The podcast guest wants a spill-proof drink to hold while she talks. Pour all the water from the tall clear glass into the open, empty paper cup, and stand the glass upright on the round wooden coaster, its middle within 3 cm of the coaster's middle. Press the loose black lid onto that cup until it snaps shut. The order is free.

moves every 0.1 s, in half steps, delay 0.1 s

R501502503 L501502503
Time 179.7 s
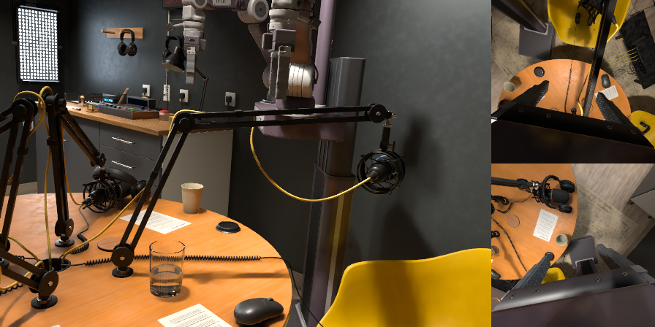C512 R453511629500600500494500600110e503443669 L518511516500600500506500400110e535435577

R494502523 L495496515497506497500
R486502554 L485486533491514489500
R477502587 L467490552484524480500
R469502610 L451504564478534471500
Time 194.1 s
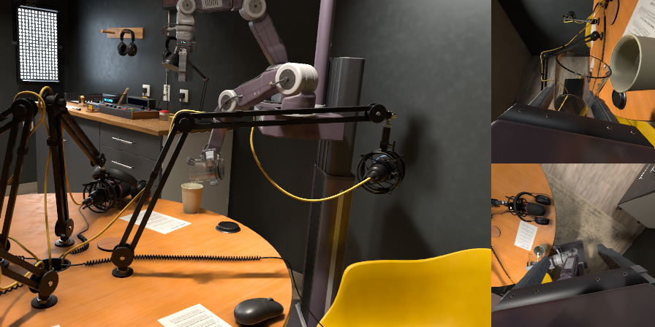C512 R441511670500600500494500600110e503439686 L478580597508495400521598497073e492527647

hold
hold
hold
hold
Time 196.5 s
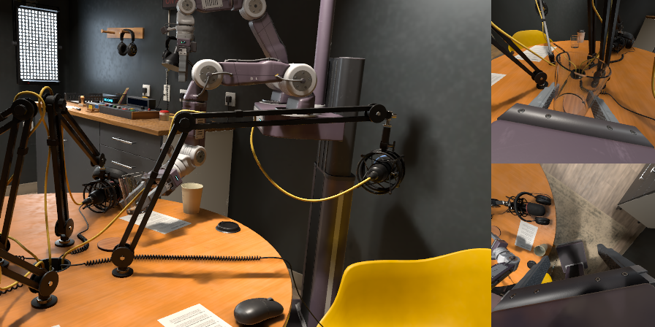C512 R441511669500600500494500600110e503439686 L424595533444542428427517567073e471503586

L446562454508514532500
L463554466504508518500
L475546479
L487534489
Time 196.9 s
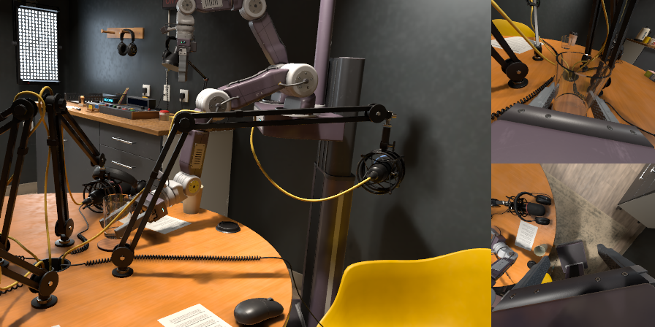C512 R441511669500600500494500600110e503439686 L414608524432534435431500572073e477524576

L493524496
L497516497
L500510500
L502506501
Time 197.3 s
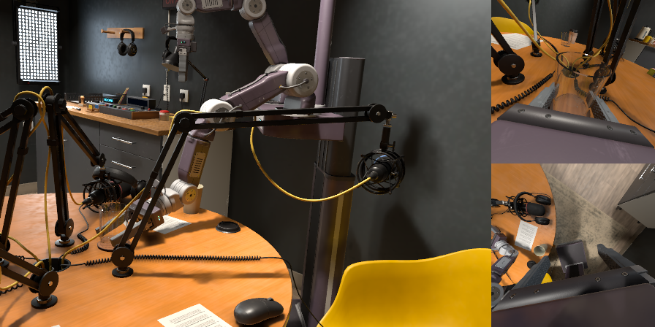C512 R441511669500600500494500600110e503439686 L412612522432533435431500572073e480532576

hold
hold
L500502500
hold
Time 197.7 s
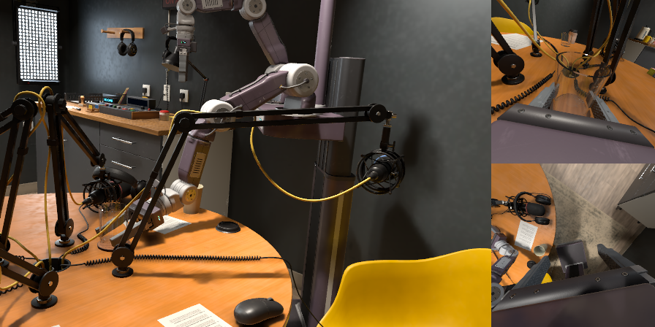C512 R441511669500600500494500600110e503439686 L412612522432533435431500572073e481532576

hold
hold
L502500501
hold
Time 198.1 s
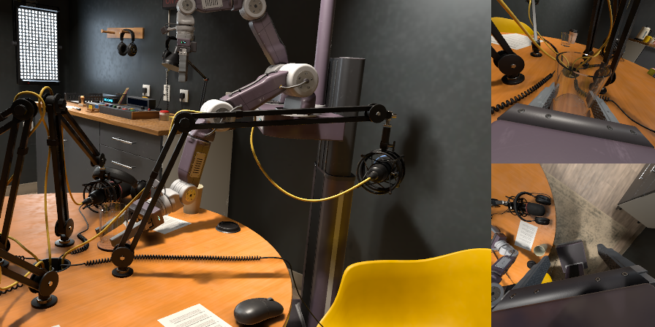C512 R441511669500600500494500600110e503439686 L412612522432533435431500572073e481532576

hold
hold
L500500500500500500537
L500502500
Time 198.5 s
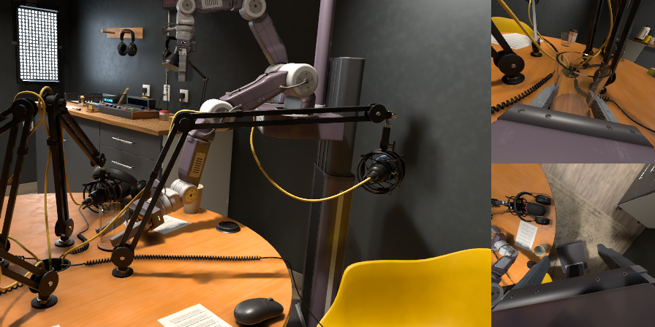C512 R441511669500600500494500600110e503439686 L412612522432533435431500572073e480532576

hold
hold
hold
hold
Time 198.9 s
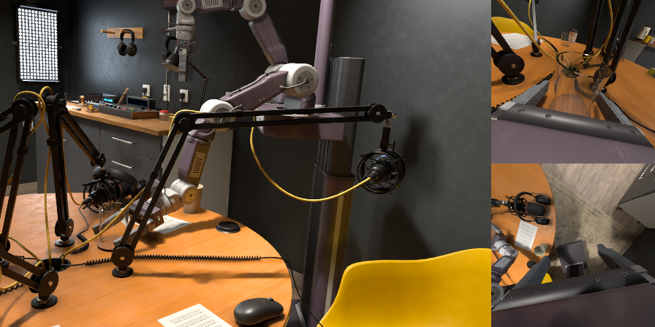C512 R441511669500600500494500600110e503439686 L412612522432534435431500572110e481532576

hold
hold
L501500503
hold
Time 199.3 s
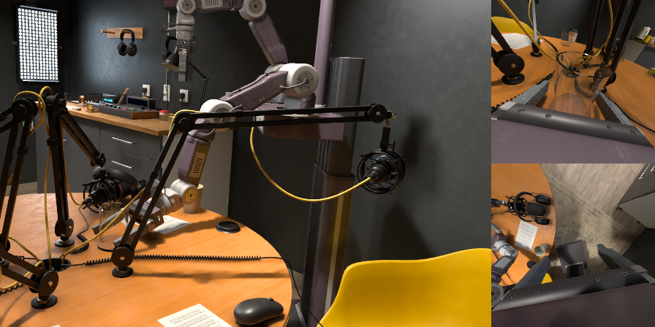C512 R441511669500600500494500600110e503439686 L412612522432534435431500572110e481532576

hold
L501500503501500498500
L509500511503496491500
L522498522508490482500
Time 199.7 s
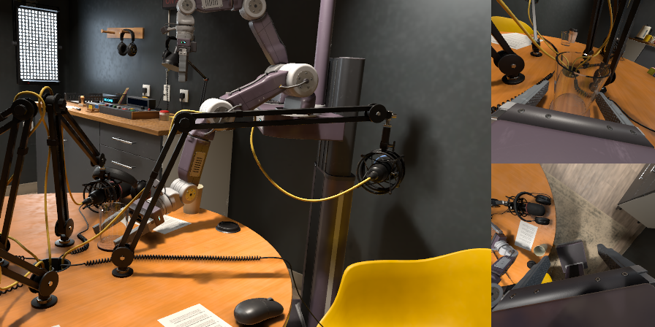C512 R441511669500600500494500600110e503439686 L412612523432535435431500572110e480531576

L538482538514482471500
L554462552517474463500
L566452560519470462500
L572454562520468465500
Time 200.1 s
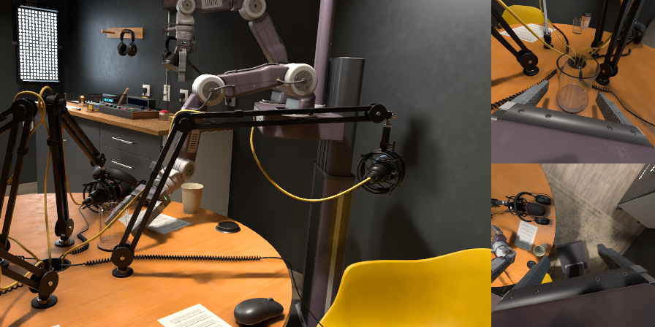C512 R441511669500600500494500600110e503439686 L421607531451554431422509562110e473514581

L572462560523468470500
L572474560524468472500
L575486559528470474500
L576494557532472475500
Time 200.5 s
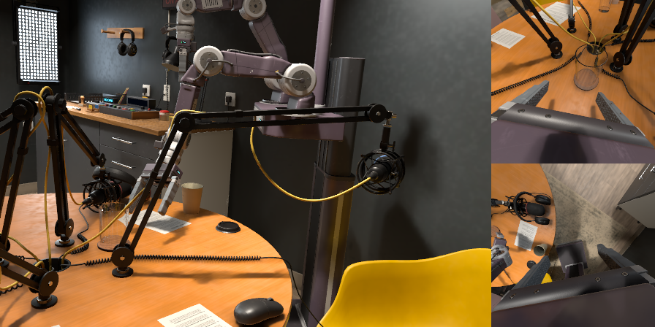C512 R441511669500600500494500600110e503439686 L436599544480573434413518546110e470493591

L576502557533472477500
L574510555536472481500
L569514551539474484500
L567512546542474487500
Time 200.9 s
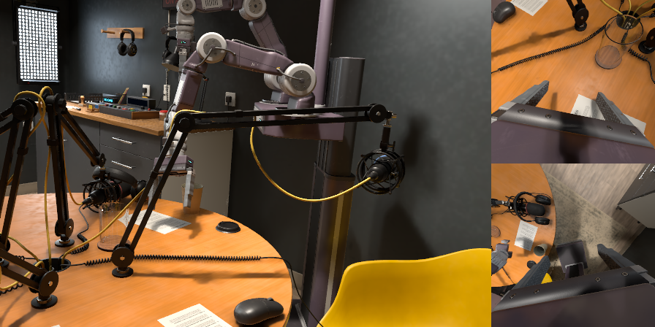C512 R441511669500600500494500600110e503439686 L451600555503588452408521534110e472483592

L566510541543474491500
L569506538544474496500
L579504542542476500500
L584502545539478505500
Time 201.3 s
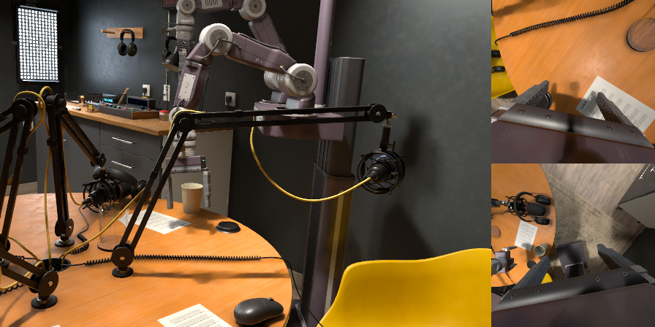C512 R441511669500600500494500600110e503439686 L465601564514598482404517523110e476477583

L569502534525482506500
L548506520513488506500
L537508515507492504500
L535508514505492504500
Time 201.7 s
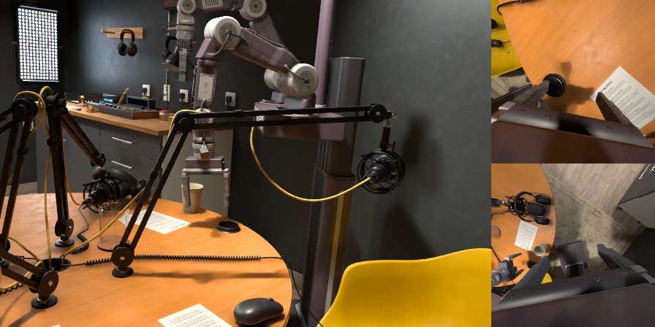C512 R441511669500600500494500600110e503439686 L478602570510599499402510514110e481473575

L534508518506492506500
L537508517504492508500
L549514512499492508500
L556522509495492509500
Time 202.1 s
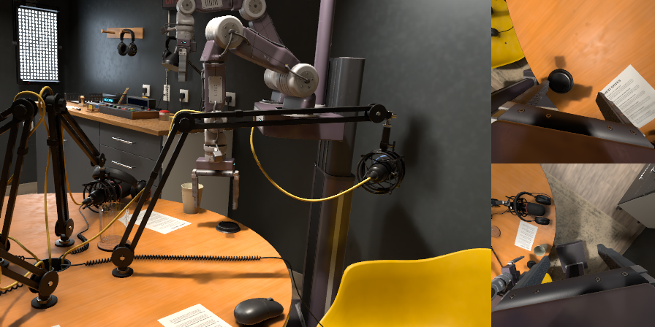C512 R441511669500600500494500600110e503439686 L484603573505600504400505509110e482472572

L547520505494494506500
L529516508496496505500
L518512508
L511510506
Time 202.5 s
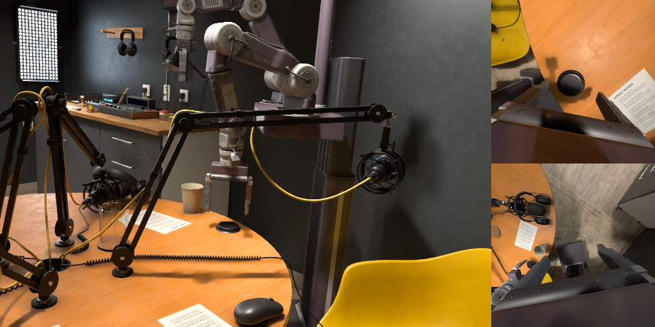C512 R441511669500600500494500600110e503439686 L493607574500600500400500504110e482477568

L506506502
L504504501
hold
hold
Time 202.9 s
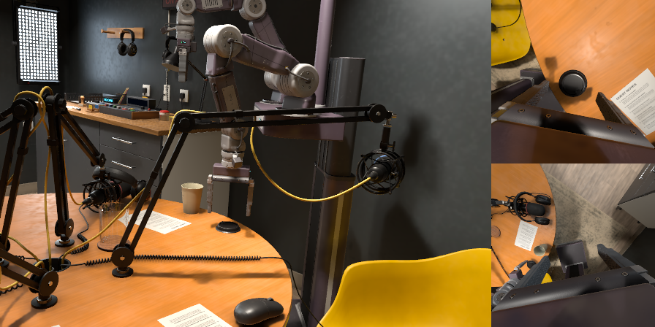C512 R441511669500600500494500600110e503439686 L494607575500600500400500504110e482479568

hold
L502522501499500502482
L503540499
L503546499
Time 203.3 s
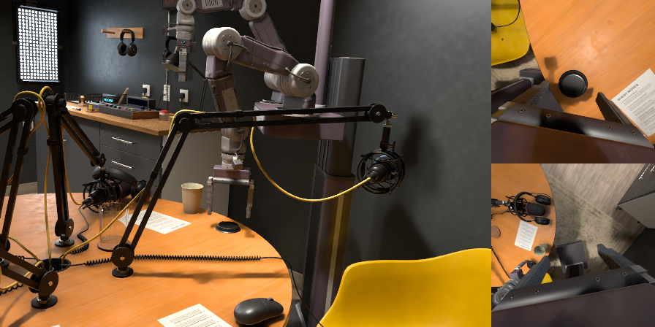C512 R441511669500600500494500600110e503439686 L494610575500600500400500504110e481481568

L500542500
L500530500
L502518501
L504510501
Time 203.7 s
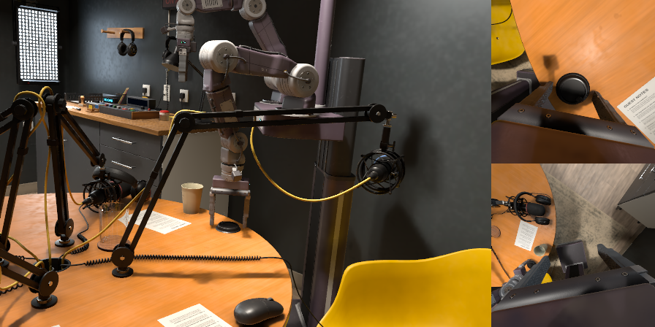C512 R441511669500600500494500600110e503439686 L494618574500600500400500504092e480489566

hold
hold
hold
L499500502500500500472
